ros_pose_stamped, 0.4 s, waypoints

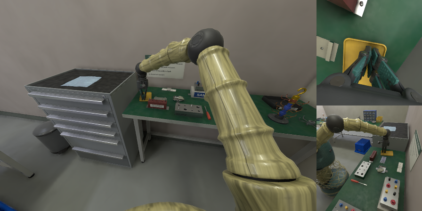R 907 -58 22, -4 1 -100, 27 96 0, 4. Base. Camera 136 -18 467, 80 -17 -57, -21 -98 0
pose: {position: {x: 0.9069, y: -0.0578, z: 0.0217}, orientation: {x: -0.136, y: -0.991, z: -0.003, w: 0.019}}
gripper: {position: 0.0041}
base: {forward: 0.0000, left: 0.0000, turn_left: 0.000}

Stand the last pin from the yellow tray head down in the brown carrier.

pose: {position: {x: 0.8989, y: -0.0656, z: 0.0804}, orientation: {x: 0.065, y: -0.994, z: 0.052, w: -0.073}}
gripper: {position: 0.0000}
